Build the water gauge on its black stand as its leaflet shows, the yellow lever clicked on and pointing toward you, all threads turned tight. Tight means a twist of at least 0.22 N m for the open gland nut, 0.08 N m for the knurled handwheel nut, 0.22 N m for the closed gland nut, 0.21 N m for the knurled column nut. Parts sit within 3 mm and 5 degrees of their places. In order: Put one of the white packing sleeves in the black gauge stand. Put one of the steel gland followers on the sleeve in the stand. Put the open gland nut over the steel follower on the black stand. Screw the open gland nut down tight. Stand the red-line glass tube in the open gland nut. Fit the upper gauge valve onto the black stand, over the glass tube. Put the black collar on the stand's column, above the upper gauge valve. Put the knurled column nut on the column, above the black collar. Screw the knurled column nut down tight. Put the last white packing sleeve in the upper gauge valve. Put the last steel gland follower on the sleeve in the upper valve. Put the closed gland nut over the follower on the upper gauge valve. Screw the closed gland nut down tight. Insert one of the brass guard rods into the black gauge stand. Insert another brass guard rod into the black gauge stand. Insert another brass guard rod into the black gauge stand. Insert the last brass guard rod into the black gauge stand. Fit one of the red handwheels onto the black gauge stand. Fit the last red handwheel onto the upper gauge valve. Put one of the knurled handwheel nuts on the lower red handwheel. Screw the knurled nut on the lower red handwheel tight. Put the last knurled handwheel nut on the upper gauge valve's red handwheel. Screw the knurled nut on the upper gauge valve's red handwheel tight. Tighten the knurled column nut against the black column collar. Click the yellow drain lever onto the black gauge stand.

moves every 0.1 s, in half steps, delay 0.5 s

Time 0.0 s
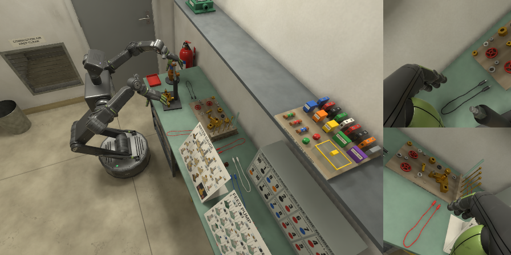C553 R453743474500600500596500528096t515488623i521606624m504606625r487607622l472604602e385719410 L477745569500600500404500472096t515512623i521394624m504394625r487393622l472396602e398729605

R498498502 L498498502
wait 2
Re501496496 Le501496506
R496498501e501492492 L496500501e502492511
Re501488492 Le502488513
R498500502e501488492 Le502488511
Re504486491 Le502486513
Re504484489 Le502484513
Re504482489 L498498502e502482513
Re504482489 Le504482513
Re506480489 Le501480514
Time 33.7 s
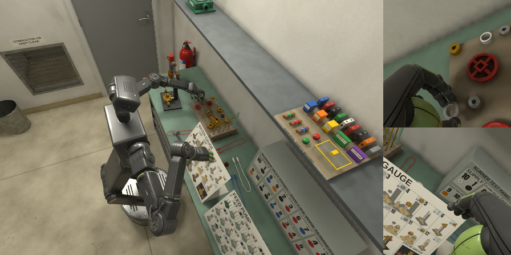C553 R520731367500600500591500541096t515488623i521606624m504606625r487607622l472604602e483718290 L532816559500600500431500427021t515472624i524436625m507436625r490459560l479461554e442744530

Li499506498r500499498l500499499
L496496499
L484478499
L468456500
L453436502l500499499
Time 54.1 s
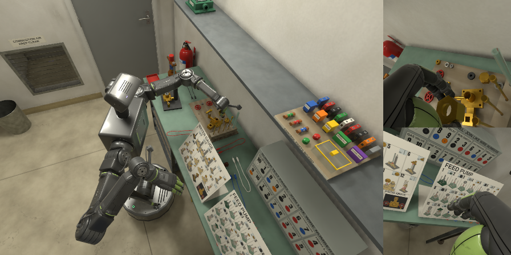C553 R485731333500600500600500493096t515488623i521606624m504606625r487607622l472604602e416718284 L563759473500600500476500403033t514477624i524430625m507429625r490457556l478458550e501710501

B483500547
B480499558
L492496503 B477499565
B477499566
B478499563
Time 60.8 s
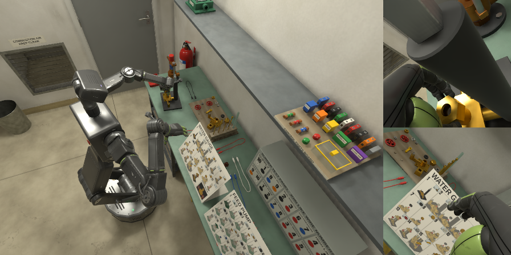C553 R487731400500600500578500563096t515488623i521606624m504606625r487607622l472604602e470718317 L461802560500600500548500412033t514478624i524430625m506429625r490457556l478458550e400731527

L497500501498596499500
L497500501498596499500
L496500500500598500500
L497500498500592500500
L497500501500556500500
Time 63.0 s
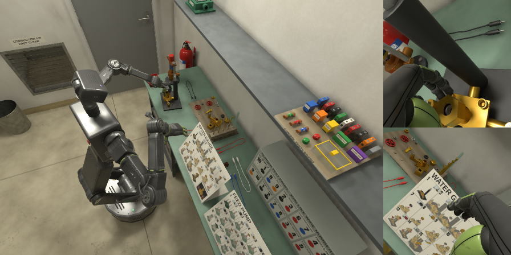C553 R487731400500600500578500563096t515488623i521606624m504606625r487607622l472604602e470718317 L461802560499600500444500417046t516484625i523423625m506423625r490459562l479460556e375725540

L497478501r500500502
L498488499r500501501
hold
hold
hold
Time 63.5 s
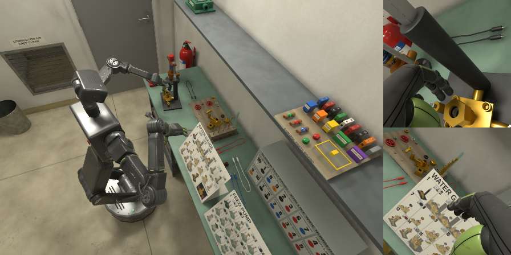C553 R487731400500600500578500563096t515488623i521606624m504606625r487607622l472604602e470718317 L461795560500600500444500417046t516484625i523423625m506423625r490459564l478461558e373722540

L497498501t504497500i500496500m500499500
Lt529482498i501481499m500487503r500501507l501500501
Lt549461486i502458491m500461500r499494532l500500517
Lt549441468i503443476m499440488r495454554l493478541
Lt521433456i502454474m498441476r493401530l483437538
Lt491444459i501477483m498462477r494407505l481422513
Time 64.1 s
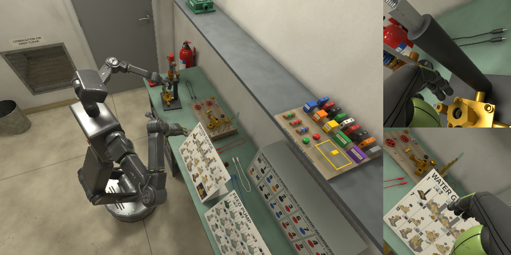C553 R487731400500600500578500563096t515488623i521606624m504606625r487607622l472604602e470718317 L461794560499600500443500418046t516484625i523422625m506423625r490460566l478460559e373721540

Lt486470478i500493493m499483486l485441490
Lt486483489i499503503m500496496l495480490
Lt487496500i493523518m499516512r500506504l498495496
Lt481511507i490556528m499570520r502543516l502516509
Lt469526508i493580521m501601489r505586498l511557506
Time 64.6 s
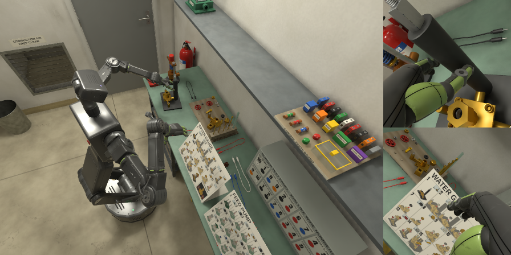C553 R487731400500600500578500563096t515488623i521606624m504606625r487607622l472604602e470718317 L461795559499600500443499418044t575416586i527360601m504353608r483376615l464407604e373722540

Lt456537499i498570507m503586461r507586461l518575479
Lt464532491i500542497m503542455r506554451l515558460
Lt479523494r503516465l510522464
Lt492509497i500502500m500502493l504503485
Lt496503497i500499500m500500495r500501494l501500495
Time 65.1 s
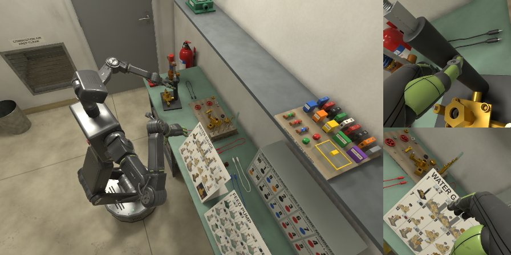C553 R487731400500600500578500563096t515488623i521606624m504606625r487607622l472604602e470717317 L462794559499600501442500419000t558421590i517409628m503415623r484406620l462404602e373721540

L496488495501500498500t498502498i500501500r500500495l500500496
L492474490502498497500i500503499
L484478480506496494500t499501498
L474500467510494495500
L472520466510494495500
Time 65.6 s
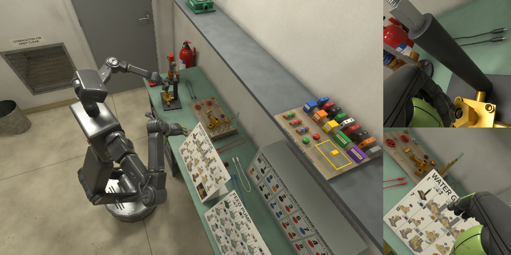C553 R487731400500600500578500563096t515488623i521606624m504606625r487607622l472604602e470718317 L461794560499600500443500418000t523454583i517449626m506457577r490460570l478462563e373721540

L479528473508496495500
L486522484505498496500
L493510496501498498500
hold
L498498499
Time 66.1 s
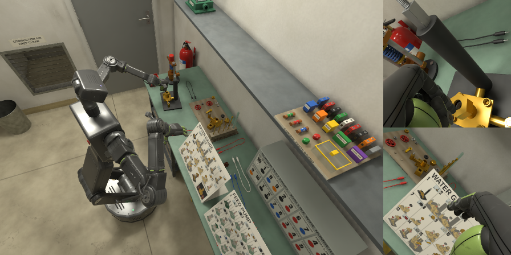C553 R487731400500600500578500563096t515488623i521606624m504606625r487607622l472604602e470718317 L457793554504600507447508416000t521456580i517452624m506456575r490460566l478462560e369721541

hold
L498502499
L500512500
L499520502
L500520504
L502514508
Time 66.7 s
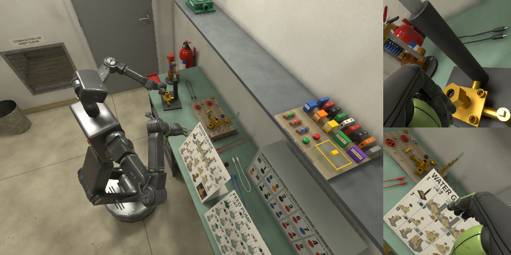C553 R487731400500600500578500563096t515488623i521606624m504606625r487607622l472604602e470718317 L455796552505599509448510415000t521456580i517452624m506456575r490460566l478462560e369723541

L505504510
L499498521
L483498534i500501500e486494503
L484498547i499497501
L504498553i499493502
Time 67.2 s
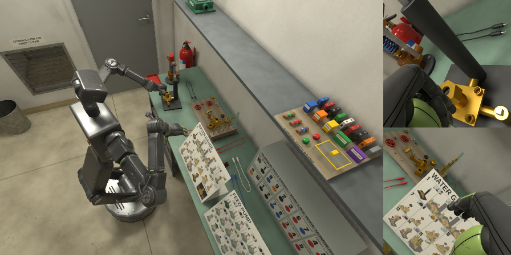C553 R487731400500600500578500563096t515488623i521606624m504606625r487607622l472604602e470718317 L456801553505599509448510415000t521456580i517452624m506456575r490460566l478462560e370725541

L528498542i498491503
L550500518i499492503
L557498489i499495502
L545498460i499496501
L517496447i500501500
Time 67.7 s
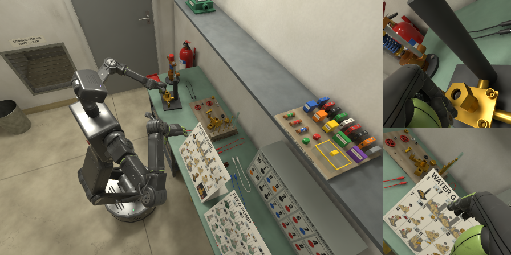C553 R487731400501600500578500563096t515488623i521606624m504606625r487607622l472604602e471718317 L455801562505599509448510415000t521457581i518458623m506456575r490460566l478462560e369725541

L489496446i500499500
L465498461i500503499
L446500485i501505499
L441500515i500508498
L447500542i500504499
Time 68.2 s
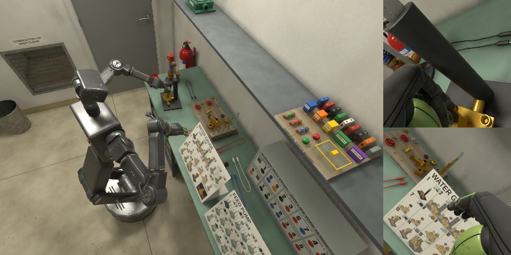C553 R488731401500600500578500563096t515488623i521606624m504606625r487607622l472604602e471718317 L466801559505599509448510415000t521456580i516444627m506456575r490460566l478462560e378726539

L476500553i500501500
L505502555i499497501
L532500539i499496502
L551498516
L554498487i499494502
